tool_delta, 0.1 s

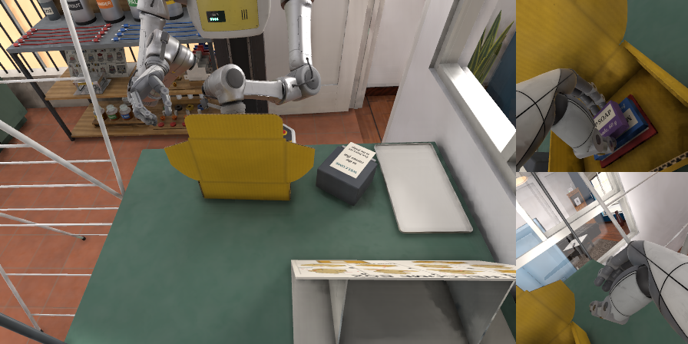R -297 491 660, 50 47 -73, -83 -1 -56, 25, tips 15 30 134, 25 71 135, 7 71 135, -12 72 132. L -87 635 591, 24 97 -3, 9 1 100, 43, tips 13 -19 134, 25 -78 136, 6 -78 135, -12 -77 131. Base. Camera 690, -5 75 66, 100 7 0

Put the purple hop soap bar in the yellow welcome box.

R500500500500500500501t500500500i500500500m500500500 L501500504500500500485t497482497i499511498m500505498r500501500 B500500500
